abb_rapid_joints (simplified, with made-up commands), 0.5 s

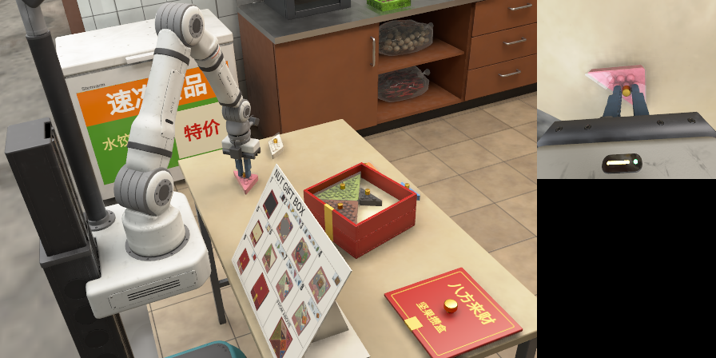R joints -43 32 123 1 25 -3, 378 297 40, -1 0 -100, 71 -71 -1, 16. Torso joints 494. Base. Camera 42 -1162 983, 23 81 -55, 94 -33 -9
MoveAbsJ [-42.9,32.3,122.7,0.7,25.2,-2.8], v10, fine, tool0;
g_MoveTo 15.9;
Set_torso [494.2];
Set_base [0.0,0.0,0.0];

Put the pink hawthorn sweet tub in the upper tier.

MoveAbsJ [-42.6,28.6,122.8,0.6,28.7,-3.1], v30, fine, tool0;
g_MoveTo 0.4;
Set_base [0.1,0.0,0.0];
